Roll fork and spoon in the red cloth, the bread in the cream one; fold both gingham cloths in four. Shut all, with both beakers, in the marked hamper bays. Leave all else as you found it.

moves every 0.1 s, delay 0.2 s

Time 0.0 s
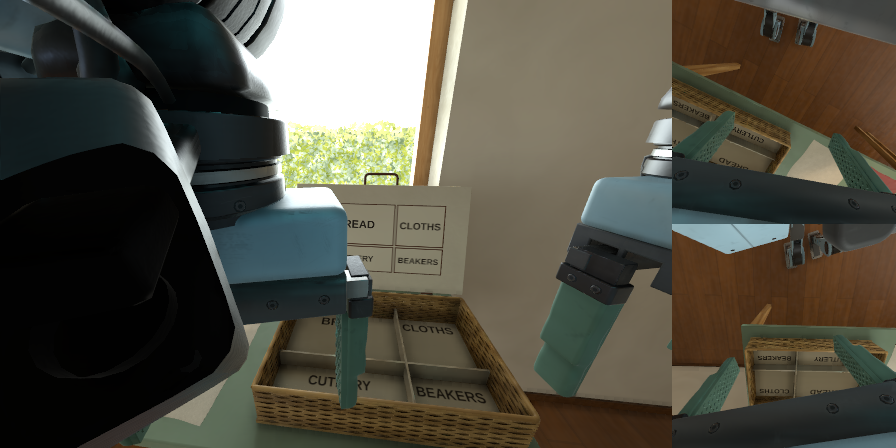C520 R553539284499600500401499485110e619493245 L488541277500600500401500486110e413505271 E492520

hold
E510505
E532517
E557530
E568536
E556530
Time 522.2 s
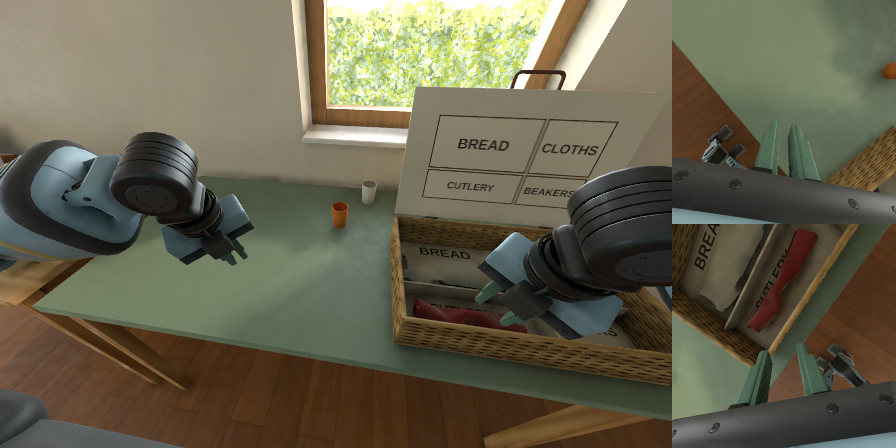C540 R561585301504597524560517422030e630547260 L454586326504596529582480554011e380555291 E509540

B496540500
B496540499
B496540499
B496541500
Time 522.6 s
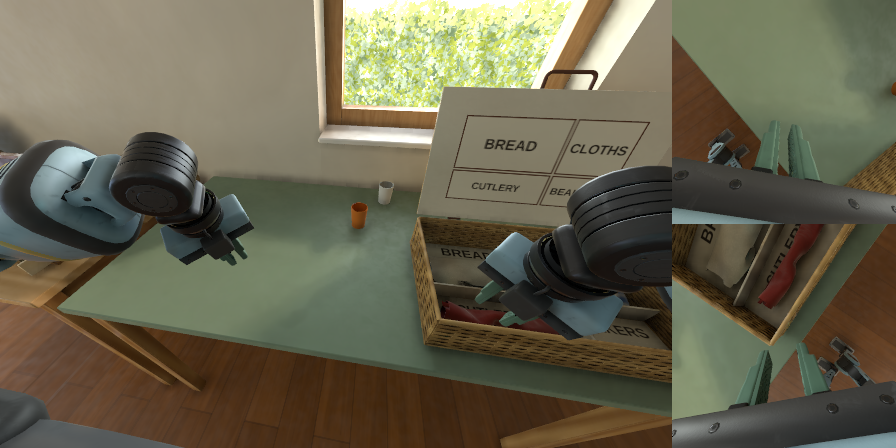C540 R561585301504597524560517422030e630547260 L454586326504596529582480554011e380555291 E509540

B497542500
B497542500
B496541500
B496541500
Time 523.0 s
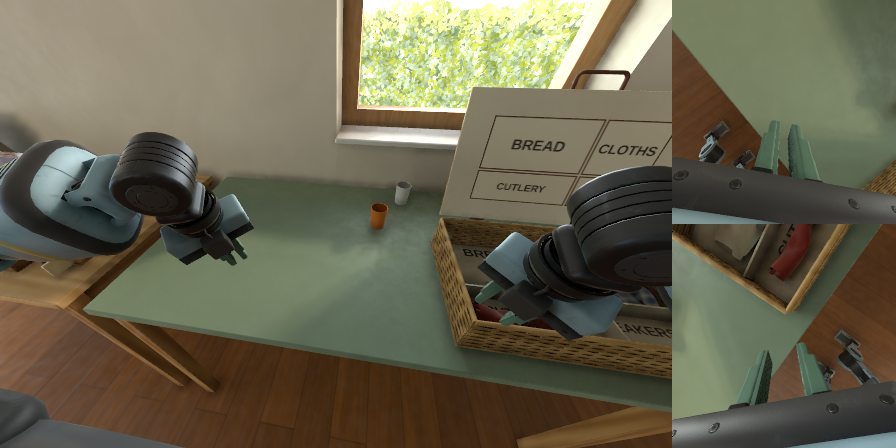C540 R561585301504597524560517422030e630547260 L454585326504596529582480554011e380555291 E509540

B496542499
B496542499
B496541500
B496542500
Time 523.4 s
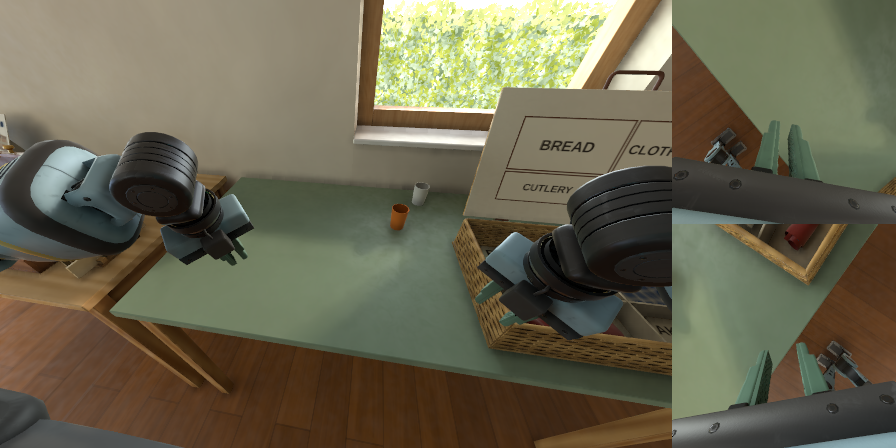C540 R561585301504597524560517422030e630547260 L454585326504596529582480554011e380555291 E509540

B497541500
B497541499
B496541499
B496541500
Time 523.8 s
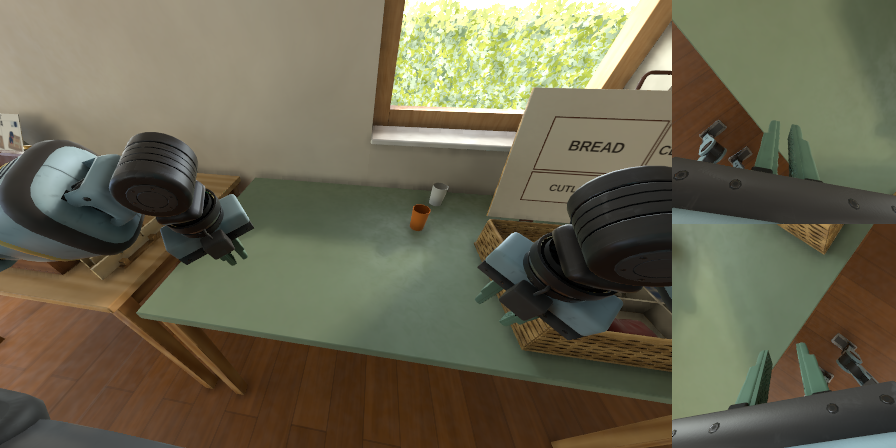C540 R561585301504597524560517422030e630547260 L454585326504596529582480554011e380555291 E509540

B496541500
B496540500
B497539500
B497538500
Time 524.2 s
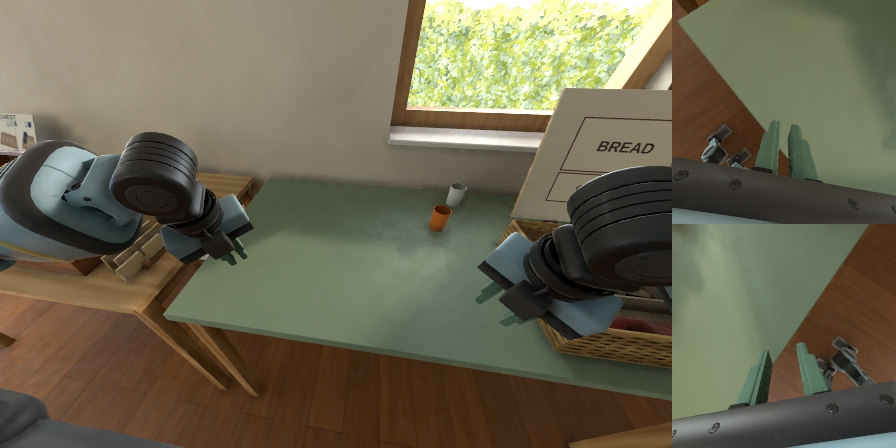C540 R561585301504597524560517422030e630547260 L454585326504596529582480554011e380555291 E509540

B497539499
B496538499
B496538500
B497536500
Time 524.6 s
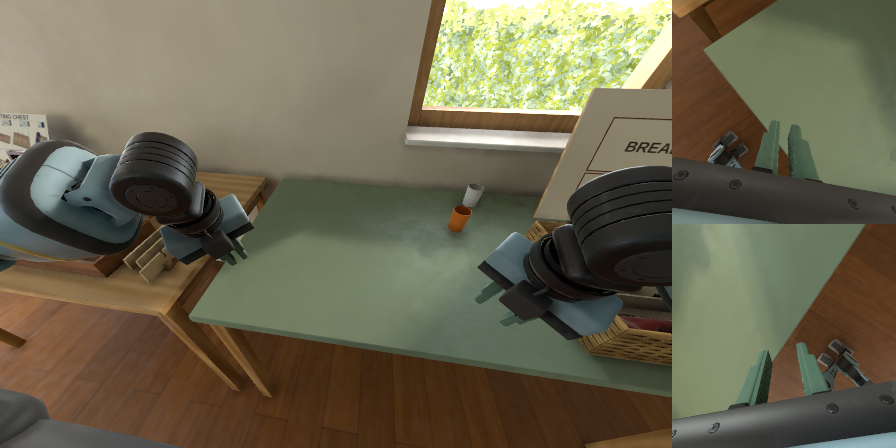C540 R561585301504597524560517422030e630547260 L454586326504596529582480554011e380555291 E509540

B497536500
B497535500
B497535500
B497534499
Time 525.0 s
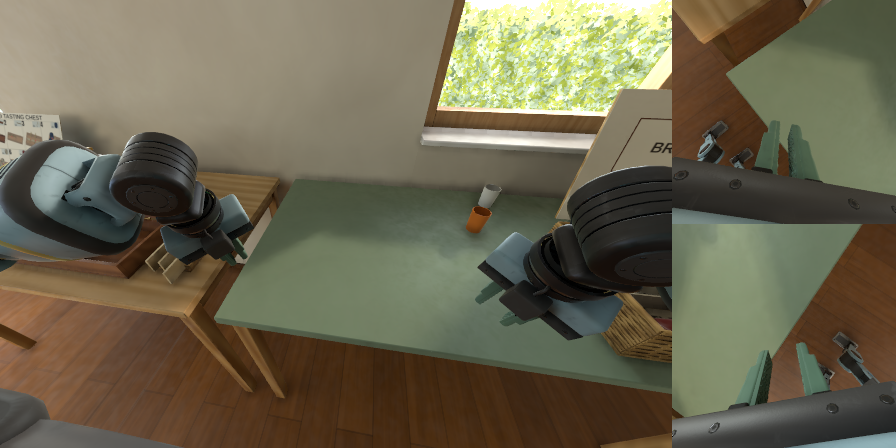C540 R561585301504597524560517422030e630547260 L454586326504596529582480554011e380555291 E509540

B497533499
B497532500
B497531500
B497530500
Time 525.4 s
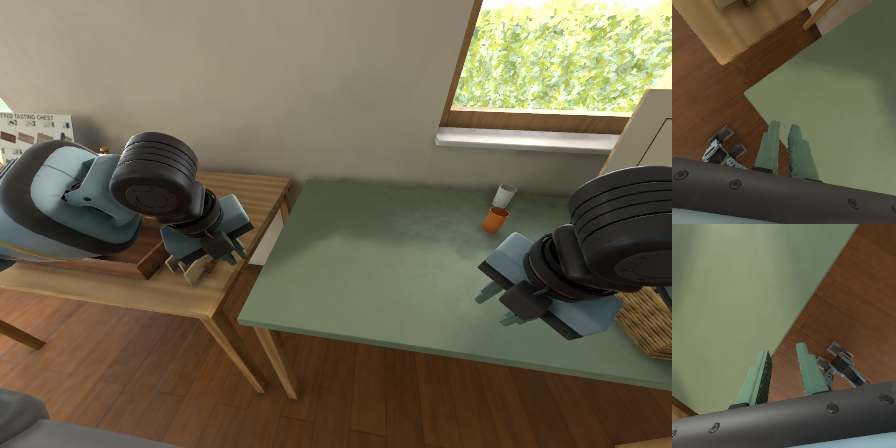C540 R561585301504597524560517422030e629547260 L454586326504596529582480554011e378555291 E509540

B497529500
B497528500
B498527500
B498526500
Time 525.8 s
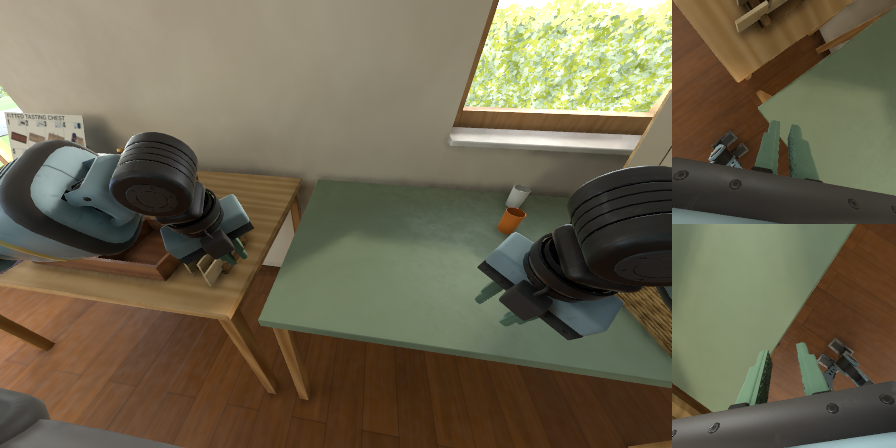C540 R561585301504597524560517422030e630547260 L454586326504596529582480554011e380555291 E509540

B498525500
B498524499
B498522499
B498521500
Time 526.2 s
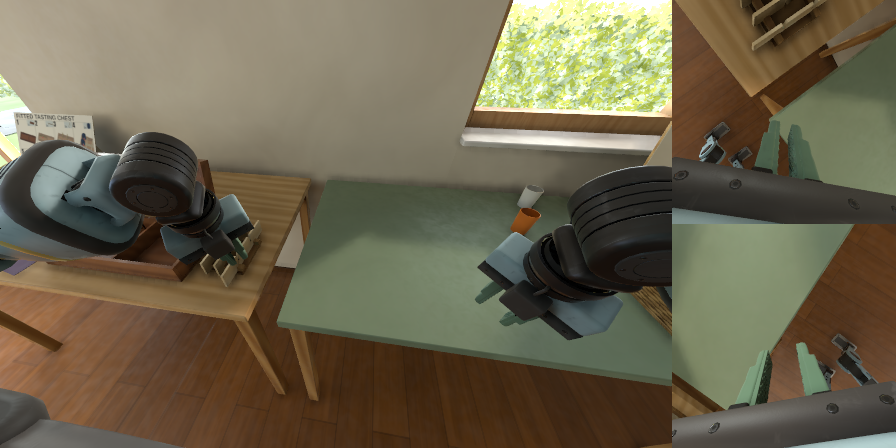C540 R561585301504597524560517422030e630547260 L454586326504596529582480554011e380555291 E509540

B498520500
B498519500
B498517500
B499516500
